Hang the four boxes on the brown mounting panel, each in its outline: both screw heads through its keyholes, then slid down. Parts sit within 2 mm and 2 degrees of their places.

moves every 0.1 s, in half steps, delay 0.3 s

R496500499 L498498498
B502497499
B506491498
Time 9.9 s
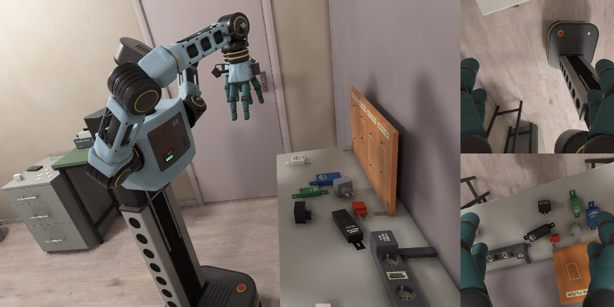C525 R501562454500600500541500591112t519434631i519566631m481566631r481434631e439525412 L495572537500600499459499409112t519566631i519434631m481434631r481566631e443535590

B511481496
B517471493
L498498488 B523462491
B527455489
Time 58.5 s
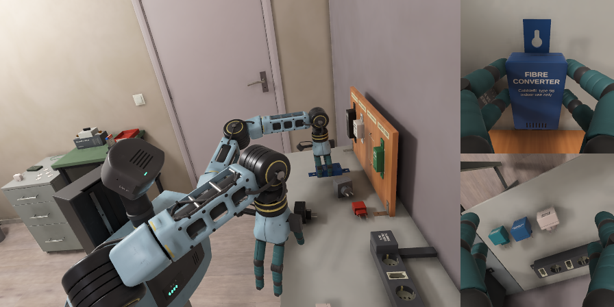C525 R502615357500600500552500586112t519434631i519566631m481566631r481434631e436577323 L563650499503600500517499599049t519532630i519467631m481467631r481532631e484599500

L509454496508562468500
L510460498511562467500
L512466498515562466500
L512470498517562466500
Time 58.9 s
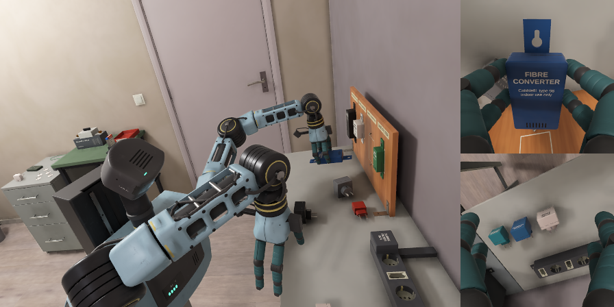C525 R502615357500600500552500586112t519434631i519566631m481566631r481434631e436577323 L565639499519598498548493588049t519532630i519467631m481467631r481532631e479598502

L513474495519560465500
L513476495523560464500
L513480495525558462500
L514484497529556463500
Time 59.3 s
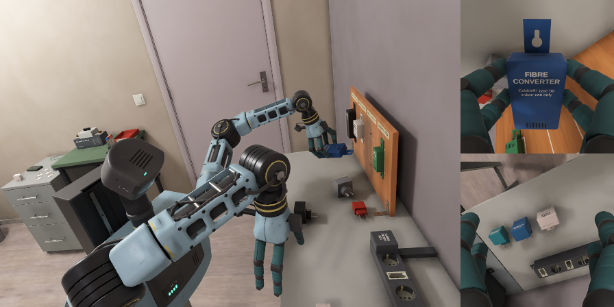C525 R502615357500600500552500586112t519434631i519566631m481566631r481434631e436577323 L568633498537593495573474563049t519532630i519467631m481467631r481532631e473601505

L513486495531554463500
L515488495535552462500
L515490495537552462500
L515490495539550461500
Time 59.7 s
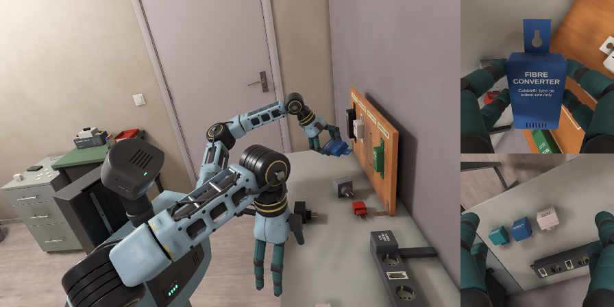C525 R502615357500600500552500586112t519434631i519566631m481566631r481434631e436577323 L572630498555583493581449528049t519532630i519467631m481467631r481532631e467604508

L513492495543548462500
L515494493545544462500
L515496493547542461500
L515496493547538461500
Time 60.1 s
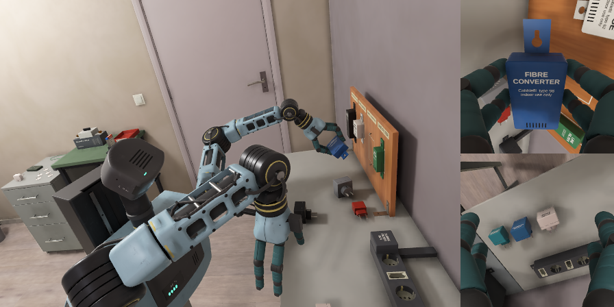C525 R502615357500600500552500586112t519434631i519566631m481566631r481434631e436577323 L575628497570570490570429490049t519532630i519467631m481467631r481532631e462608510

L513498495549536461500
L513498493551534461500e483530508
L513498493555532460500e483524506
L514500491555528460500e489520504
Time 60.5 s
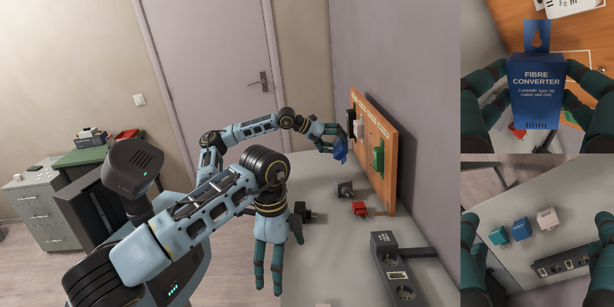C525 R502615357500600500552500586112t519434631i519566631m481566631r481434631e436577323 L579628496581557489548423458049t519532630i519467631m481467631r481532631e459611511

L515500493557524459500e490510502
L514500491557522459500e498512502
L514500491559518459500e501520504
L512502489559516459500e508544507
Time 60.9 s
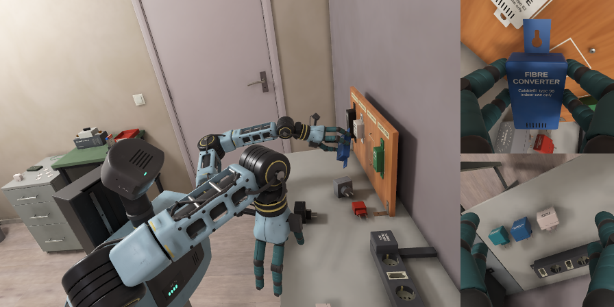C525 R502615357500600500552500586112t519434631i519566631m481566631r481434631e436577323 L582628495591540487519434427049t519532630i519467631m481467631r481532631e456615512

L512504487559512459500
L514502487557510461500
L514500487552506465500
L512500489541504473500
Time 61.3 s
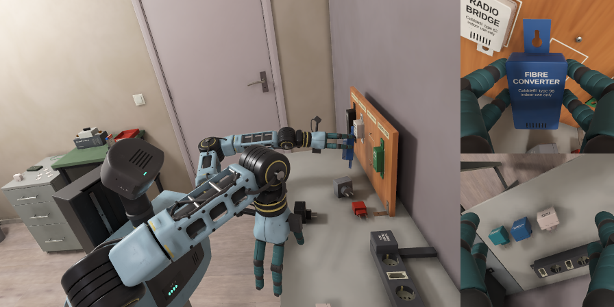C525 R502615357500600500552500586112t519434631i519566631m481566631r481434631e436577323 L585628493597518487493466406049t519532630i519467631m481467631r481532631e456622513

L504498491525500482500
hold
L498496498504500497500
hold
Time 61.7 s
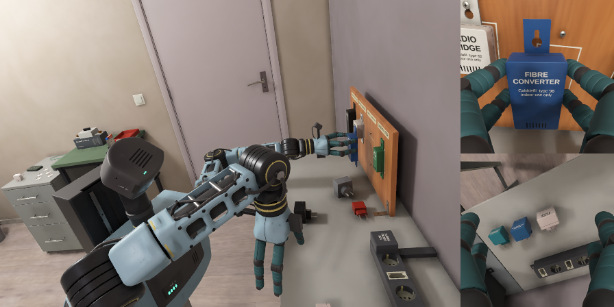C525 R502615357500600500552500586112t519434631i519566631m481566631r481434631e436577323 L588628491599502485486497401049t519532630i519467631m481467631r481532631e459635513

hold
hold
L507498486
L517498472500498502500
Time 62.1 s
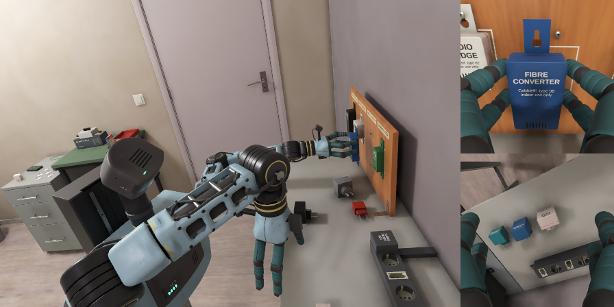C525 R502615357500600500552500586112t519434631i519566631m481566631r481434631e436577323 L588628491599500486486500401049t519532630i519467631m481467631r481532631e459636513

L527496462
L528496459500498502500t500470490
L524496468
L520498479
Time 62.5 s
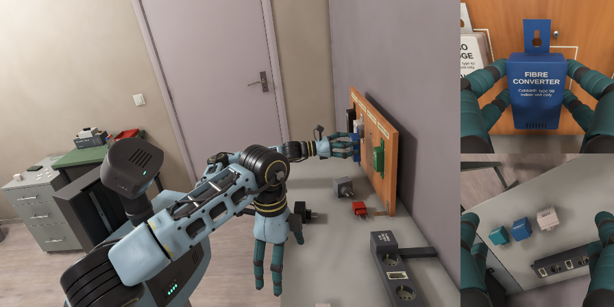C525 R502615357500600500552500586112t519434631i519566631m481566631r481434631e436577323 L590628489599500486486500401049t519532630i519467631m481467631r481532631e461637513

L516498490
L515496495
L512496498
L510498498
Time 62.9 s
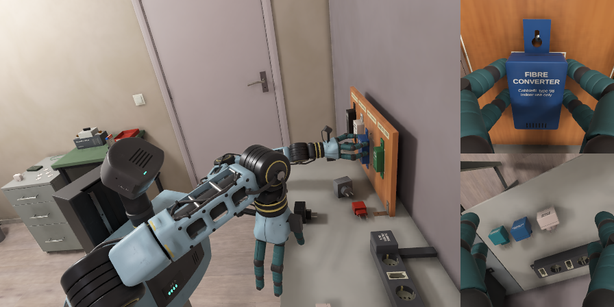C525 R502615357500600500552500586112t519434631i519566631m481566631r481434631e436577323 L595628483599501487487500401049t519532630i519467631m481467631r481532631e468639511

hold
L500500498
L500504498
L500508498
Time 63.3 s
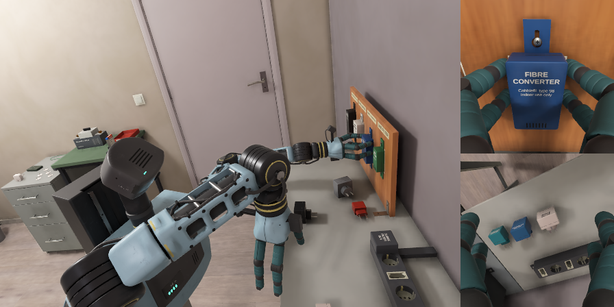C525 R502615357500600500552500586112t519434631i519566631m481566631r481434631e436577323 L598628483599501487487500401049t519532630i519467631m481467631r481532631e470639511

L500510500
L498510500e502516498
L498508500e502516498
Le504516497
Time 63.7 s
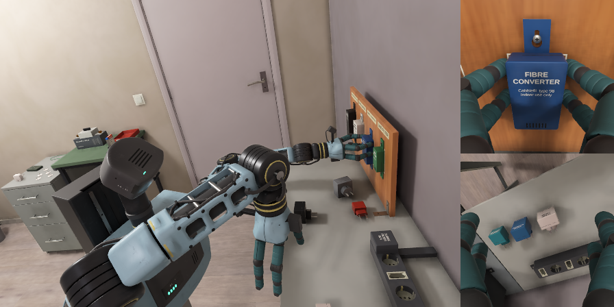C525 R502615357500600500552500586112t519434631i519566631m481566631r481434631e436577323 L598629482599501487487500401049t519532630i519467631m481467631r481532631e470639511

L500504498
hold
hold
hold
